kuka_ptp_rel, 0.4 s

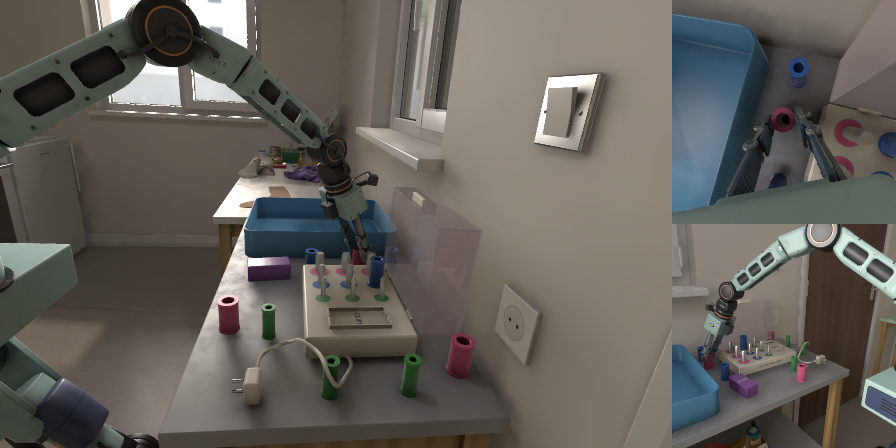R joints -29 51 3 74 -2 30 1, 648 373 60, 34 23 -91, 51 -86 -2, 36. Torso joints 300. Base. Camera 504 -469 415, 9 94 -32, 100 -8 5

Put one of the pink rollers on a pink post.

PTP_REL {A1 1.13, A2 -6.80, A3 0.87, A4 2.73, A5 0.23, A6 4.06, A7 -1.08}
GRIP(32.2)
